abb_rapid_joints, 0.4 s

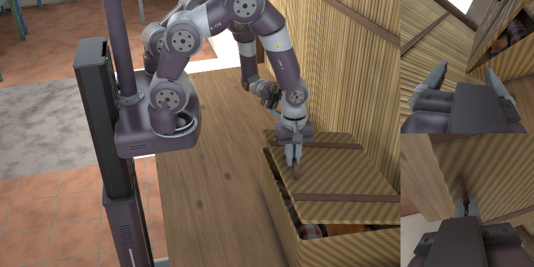R joints 12 20 32 108 0 19 -98, 387 -256 273, 2 0 -100, 100 -6 2, 12. L joints 14 58 42 74 -80 -86 -62, 489 66 259, 40 -91 -6, -37 -10 -92, 92. Torso joints 893. Base. Camera 29 -1181 1011, 9 83 -54, 99 -15 -8
T_ROB_R: MoveAbsJ [11.6,19.6,31.7,108.1,-0.1,19.2,-98.3], vmax, fine, tool0;
T_ROB_R: g_MoveTo 11.9;
T_ROB_L: MoveAbsJ [13.7,57.9,42.4,73.6,-80.5,-85.8,-61.7], vmax, fine, tool0;
T_ROB_L: g_MoveTo 91.5;
Set_torso [893.3];
Set_base [0.0,0.0,0.0];

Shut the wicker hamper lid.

T_ROB_R: MoveAbsJ [11.8,22.7,33.1,107.0,0.1,17.9,-97.7], vmax, fine, tool0;
T_ROB_R: g_MoveTo 0.4;
T_ROB_L: MoveAbsJ [16.9,57.1,42.2,74.0,-83.8,-85.9,-60.9], vmax, fine, tool0;
T_ROB_L: g_MoveTo 94.0;
Set_base [0.0,0.2,0.0];
